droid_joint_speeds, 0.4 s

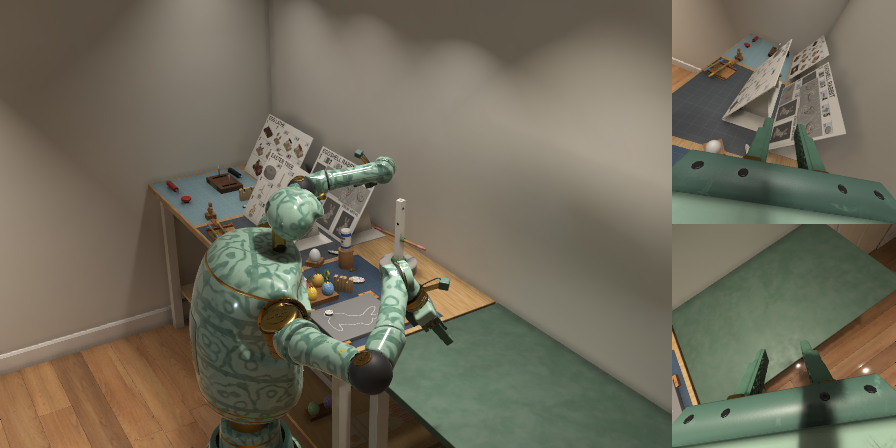R joints 122 64 -83 132 113 -108 104, 487 -253 311, 61 -1 -80, -2 -100 0, 46. L joints 122 70 -104 69 88 -144 -20, 441 733 332, -32 83 -46, 89 43 16, 30. Torso joints 250. Base. Camera -33 -1778 1368, 14 89 -43, 99 -16 0

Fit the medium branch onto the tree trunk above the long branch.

[-0.01, 0.00, 0.00, -0.01, -0.01, 0.01, -0.02, 0.58, 0.00, -0.01, 0.00, -0.01, 0.00, 0.00, 0.01, 0.73, 0.000, -0.159, 0.112, 0.568]
